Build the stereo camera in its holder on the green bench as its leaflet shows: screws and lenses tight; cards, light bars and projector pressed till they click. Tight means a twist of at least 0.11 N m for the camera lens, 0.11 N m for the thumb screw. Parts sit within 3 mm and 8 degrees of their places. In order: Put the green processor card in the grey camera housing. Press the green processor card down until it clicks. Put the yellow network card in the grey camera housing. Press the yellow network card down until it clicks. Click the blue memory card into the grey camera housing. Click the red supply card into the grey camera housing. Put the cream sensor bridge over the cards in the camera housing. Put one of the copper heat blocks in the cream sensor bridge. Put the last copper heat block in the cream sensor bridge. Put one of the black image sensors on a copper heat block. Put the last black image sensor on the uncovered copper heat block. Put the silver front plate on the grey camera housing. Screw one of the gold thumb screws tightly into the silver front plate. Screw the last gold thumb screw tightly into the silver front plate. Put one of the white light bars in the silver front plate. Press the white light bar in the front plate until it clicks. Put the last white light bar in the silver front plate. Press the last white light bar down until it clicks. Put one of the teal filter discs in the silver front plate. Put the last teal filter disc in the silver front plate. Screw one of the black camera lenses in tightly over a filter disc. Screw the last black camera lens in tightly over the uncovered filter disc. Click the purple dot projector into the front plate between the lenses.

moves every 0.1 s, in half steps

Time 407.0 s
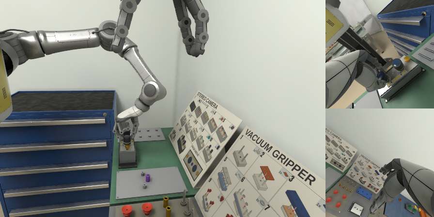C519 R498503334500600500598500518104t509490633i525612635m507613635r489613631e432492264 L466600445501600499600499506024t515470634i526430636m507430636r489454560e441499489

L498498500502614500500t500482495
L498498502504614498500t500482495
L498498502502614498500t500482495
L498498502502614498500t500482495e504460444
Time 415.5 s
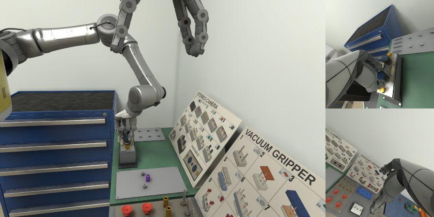C519 R497503334500600500598500518104t509490633i525612635m507613635r489613631e432492264 L466600445500600499571499429023t515469634i526429635m507430635r489453560e444494475

L498498504502542500500t501473490
L498498504500544498500t502473490
L498498502500554498500t502472491
L498498502500558498500t501473491
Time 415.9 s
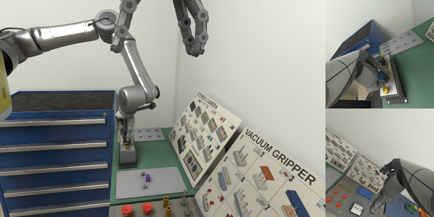C519 R497502334500600500598500518104t509490633i525612635m507613635r489613631e432492264 L466600445500600499541499409023t515469634i526430635m507430635r489453560e444490472

L498498502502558500500t501473491e497474478
L498498502502550500500t501473490
L498498502500538500500t501472490
L498498502500522500500t501473490
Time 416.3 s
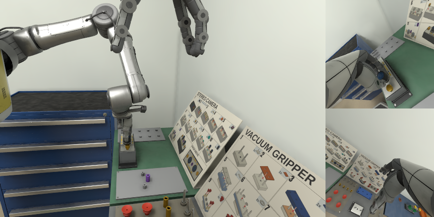C519 R498503334500600500598500518104t509490633i525612635m507613635r489613631e432492264 L466600445500600500507500400023t515469634i526429635m506431635r489453560e444485469

Lt501473490i498513496m500512495
Lt501473490
Lt501473490
Lt501473490
Lt501473490
Lt501473491
Lt501473490
Lt500480493i498510497m500509496
Lt500493498i499503499m500503499
Lt500501500i501500500m500499500
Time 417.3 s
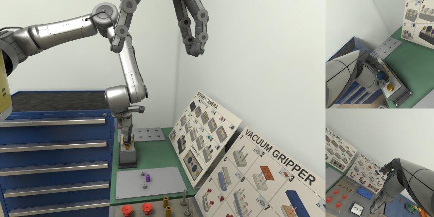C519 R498502334500600500598500518104t509490633i525612635m507613635r489613631e432492264 L466600445500600500503500400024t515470634i525428635m505431635r489453560e444485468

Li501499500
L498498502i500499500m500499500
Lt500500499m500499500
Lt500502500i500497500m500497500
Lt499506500i500493500m501492500r500501503
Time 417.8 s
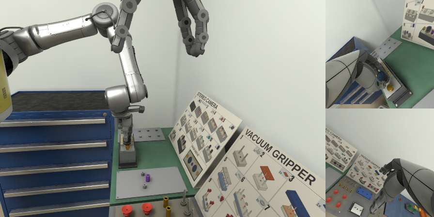C519 R498503334500600500598500518104t509490633i525612635m507613635r489613631e432492264 L466600445500600500503500400030t515473634i526425635m505427635r489453560e443485468

Lt499507500i500493500m501492500r500503506
Lt499505500r500503507
Lt500502500i500500501r500502507
hold
